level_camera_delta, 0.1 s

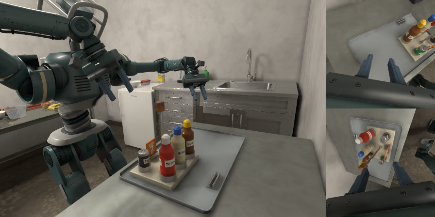R -140 106 583, 42 90 7, -89 40 22, 60. L 161 199 855, 17 74 -65, -97 0 -25, 38. Base. Camera 390, -2 27 96, 100 6 0

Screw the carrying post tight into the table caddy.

done
